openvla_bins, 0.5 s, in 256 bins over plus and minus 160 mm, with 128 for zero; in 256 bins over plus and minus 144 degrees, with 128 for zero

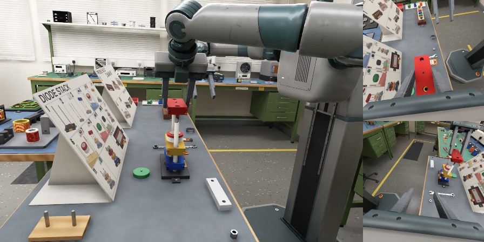R 97 -109 999, 9 84 -54, -99 0 -17, 68. L -16 -54 705, -10 61 79, 99 0 12, 54. Camera 365, 5 -96 -29

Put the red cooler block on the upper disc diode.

128 128 128 128 128 128 135 127 137 130 128 128 128 87
